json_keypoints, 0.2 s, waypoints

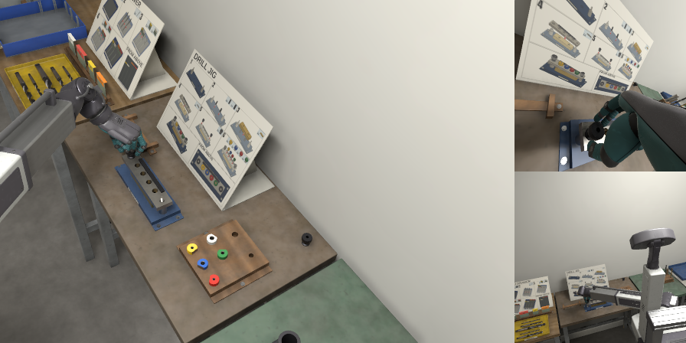R 544 508 94, 0 0 -100, 86 -50 0, 33, tips 14 23 122, 24 71 123, 6 72 122, -8 29 67, -17 30 59. Base. Camera 361 -523 1093, 36 59 -72, 89 -44 9
{"arm": {"points": [544.8, 508.6, 213.5, 521.3, 521.8, 93.6, 567.1, 495.2, 93.4], "thumb": [14.1, 23.1, 122.3], "index": [24.4, 70.5, 122.8], "middle": [6.1, 71.5, 122.4], "ring": [-7.8, 29.1, 66.8], "little": [-17.0, 30.5, 58.6]}, "base": [0.0, 0.0, 0.000]}

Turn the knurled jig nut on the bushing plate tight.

{"arm": {"points": [544.7, 508.9, 212.9, 521.3, 521.9, 92.9, 567.4, 495.0, 92.9], "thumb": [14.7, 24.5, 121.8], "index": [23.4, 71.0, 122.8], "ring": [-8.6, 30.5, 74.1], "little": [-18.0, 31.9, 67.5]}}
